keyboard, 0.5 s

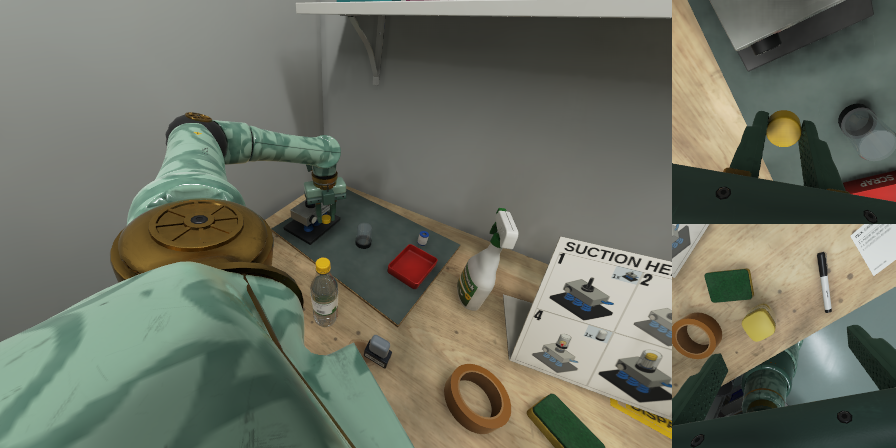R 454 320 -12, 0 100 0, 55 0 -84, 110. L -31 481 595, 0 100 0, 96 0 27, 29. Base. Head 62 41. Camera 617, 0 65 76, 100 0 0

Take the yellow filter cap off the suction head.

L> d18 f81 s37 x29
